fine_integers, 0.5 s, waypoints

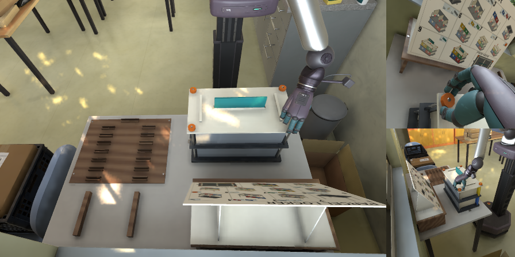R 629 182 252, 0 0 -100, 89 -46 0, 26, tips 15 26 125, 24 67 126, 7 68 125, -10 40 66, -21 39 59. Base. Camera 1102 -121 917, -57 -7 -82, -3 100 -6
62942,18154,25242,-26873,-16264,15,2603,1506,2618,12458,2392,6673,12561,663,6770,12537,-1006,3996,6594,-2127,3910,5918,0,0,0

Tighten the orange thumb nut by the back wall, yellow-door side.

62946,18170,25175,-28591,-13015,38,604,1618,4263,12003,2280,5654,12357,572,5868,12283,-1018,4011,6533,-2113,3915,5820,15,2,-1
